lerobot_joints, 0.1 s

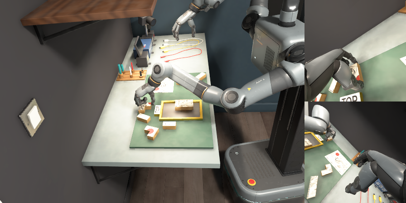R joints 41 146 -23 144 120 -41 38, 431 -301 252, -1 0 -100, 100 0 -1, 73, tips 17 2 124, 28 91 125, 6 92 125, -17 92 121. L joints 62 14 -50 69 26 -76 56, 707 -38 37, -1 -1 -100, -100 2 1, 37, tips 17 -10 124, 27 -82 125, 6 -43 74, -13 -40 67. Torso joints 563. Camera 701 1010 827, -2 -80 -60, -99 12 -12
{"right_j1.pos": 41.3, "right_j2.pos": 146.5, "right_j3.pos": -22.6, "right_j4.pos": 143.8, "right_j5.pos": 120.0, "right_j6.pos": -41.4, "right_j7.pos": 38.4, "right_grip.pos": 76, "right_thumb_x.pos": 16.9, "right_thumb_y.pos": 2.0, "right_thumb_z.pos": 123.9, "right_index_x.pos": 27.6, "right_index_y.pos": 91.1, "right_index_z.pos": 124.9, "right_middle_x.pos": 5.6, "right_middle_y.pos": 91.6, "right_middle_z.pos": 124.6, "right_ring_x.pos": -16.6, "right_ring_y.pos": 91.6, "right_ring_z.pos": 121.1, "left_j1.pos": 61.7, "left_j2.pos": 13.6, "left_j3.pos": -50.2, "left_j4.pos": 69.0, "left_j5.pos": 25.9, "left_j6.pos": -76.4, "left_j7.pos": 55.9, "left_grip.pos": 38, "left_thumb_x.pos": 16.6, "left_thumb_y.pos": -9.6, "left_thumb_z.pos": 123.7, "left_index_x.pos": 26.8, "left_index_y.pos": -82.3, "left_index_z.pos": 125.2, "left_middle_x.pos": 5.6, "left_middle_y.pos": -43.4, "left_middle_z.pos": 74.4, "left_ring_x.pos": -13.1, "left_ring_y.pos": -40.3, "left_ring_z.pos": 66.7, "t1.pos": 562.5}

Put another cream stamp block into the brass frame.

{"right_j1.pos": 41.3, "right_j2.pos": 146.5, "right_j3.pos": -22.6, "right_j4.pos": 143.8, "right_j5.pos": 120.0, "right_j6.pos": -41.4, "right_j7.pos": 38.4, "right_grip.pos": 76, "right_thumb_x.pos": 17.1, "right_thumb_y.pos": 2.2, "right_thumb_z.pos": 124.1, "right_index_x.pos": 27.5, "right_index_y.pos": 91.3, "right_index_z.pos": 124.9, "right_middle_x.pos": 5.6, "right_middle_y.pos": 92.3, "right_middle_z.pos": 124.6, "right_ring_x.pos": -17.0, "right_ring_y.pos": 91.2, "right_ring_z.pos": 121.1, "left_j1.pos": 61.7, "left_j2.pos": 13.6, "left_j3.pos": -50.2, "left_j4.pos": 69.0, "left_j5.pos": 25.9, "left_j6.pos": -76.4, "left_j7.pos": 55.9, "left_grip.pos": 21, "left_thumb_x.pos": 18.1, "left_thumb_y.pos": -27.9, "left_thumb_z.pos": 122.2, "left_index_x.pos": 25.7, "left_index_y.pos": -64.5, "left_index_z.pos": 122.7, "left_middle_x.pos": 5.6, "left_middle_y.pos": -43.4, "left_middle_z.pos": 71.9, "left_ring_x.pos": -13.1, "left_ring_y.pos": -40.3, "left_ring_z.pos": 64.2, "t1.pos": 562.6}
